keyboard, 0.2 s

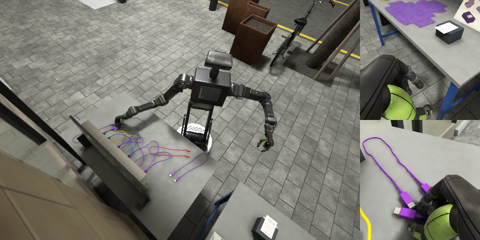R -456 1296 790, -25 80 -55, -90 0 43, 11, tips 16 28 124, 15 64 125, 6 44 74, -10 40 66, -21 39 59. L 710 1130 545, -50 80 -33, -55 0 84, 18, tips 15 -24 124, 15 -70 125, 7 -43 74, -10 -41 66, -21 -39 59. Base. Camera 1310, 6 82 57, 100 -8 0

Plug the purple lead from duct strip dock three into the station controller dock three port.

R> a3 r1 s3 x6 thumb 0 5 -1 index 0 -4 0 L> x1
